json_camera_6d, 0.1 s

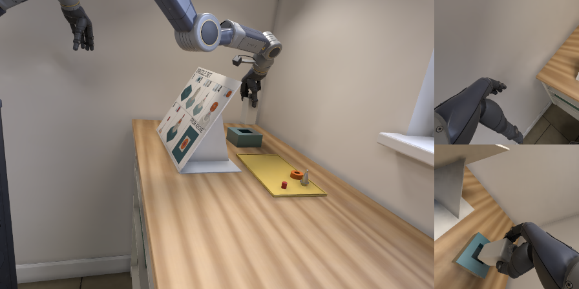R 124 -160 1149, 7 92 37, -36 -32 87, 41, tips 15 17 124, 24 73 125, 6 73 125, -10 43 56, -22 42 51. L -467 -340 1062, -11 95 30, -1 30 -95, 96, tips 15 12 123, 21 -106 124, 4 -106 125, -13 -107 122, -28 -104 102. Base. Camera 1184, 12 -95 -30
{"right": {"position": [0.124, -0.160, 1.149], "rotation": [-0.929, 0.199, -0.313, -0.364, -0.325, 0.873], "gripper": 0.041, "thumb": [0.015, 0.017, 0.124], "index": [0.024, 0.073, 0.125], "middle": [0.006, 0.073, 0.125], "ring": [-0.010, 0.043, 0.056], "little": [-0.022, 0.042, 0.051]}, "left": {"position": [-0.467, -0.340, 1.062], "rotation": [0.993, 0.112, 0.024, -0.011, 0.299, -0.954], "gripper": 0.096, "thumb": [0.015, 0.012, 0.123], "index": [0.021, -0.106, 0.124], "middle": [0.004, -0.106, 0.125], "ring": [-0.013, -0.107, 0.122], "little": [-0.028, -0.104, 0.102]}, "base": [0.000, 0.000, 0.000]}

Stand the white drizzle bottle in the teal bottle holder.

{"right": {"position": [0.115, -0.156, 1.162], "rotation": [-0.929, 0.200, -0.313, -0.364, -0.327, 0.872], "gripper": 0.026, "thumb": [0.016, 0.033, 0.121], "index": [0.023, 0.065, 0.124], "middle": [0.006, 0.065, 0.123], "ring": [-0.010, 0.043, 0.056], "little": [-0.022, 0.042, 0.051]}, "left": {"position": [-0.466, -0.340, 1.062], "rotation": [0.993, 0.112, 0.024, -0.011, 0.299, -0.954], "gripper": 0.096, "thumb": [0.015, 0.012, 0.123], "index": [0.021, -0.106, 0.124], "middle": [0.004, -0.106, 0.125], "ring": [-0.013, -0.107, 0.122], "little": [-0.028, -0.104, 0.102]}, "base": [0.000, 0.000, 0.000]}
